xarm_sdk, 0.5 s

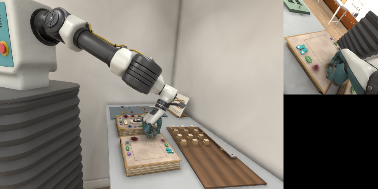R 193 -485 47, 0 -1 -100, -83 56 0, 2, tips 18 35 105, 18 59 106, 7 44 74, -10 40 66, -22 39 60. Base. Camera -429 -637 398, 92 32 -23, 34 -94 5
arm.set_servo_cartesian([193.0, -484.8, 47.3, -179.8, -0.3, -123.9])
arm.set_gripper_position(14)
arm.move_thumb(17.6, 34.9, 105.1)
arm.move_index(18.4, 59.3, 106.0)
arm.move_middle(6.6, 43.6, 74.2)
arm.move_ring(-10.0, 40.0, 66.4)
arm.move_little(-21.6, 38.8, 59.8)
base.move(0.0, 0.0, 0.0)

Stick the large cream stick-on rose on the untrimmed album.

arm.set_servo_cartesian([214.0, -470.8, 60.2, -179.9, -0.1, -130.5])
arm.set_gripper_position(227)
arm.move_thumb(16.1, 18.2, 108.1)
arm.move_index(16.2, 72.8, 108.9)
arm.move_middle(6.5, 43.7, 73.8)
arm.move_little(-21.3, 38.8, 60.0)
base.move(-0.1, -0.1, 0.0)
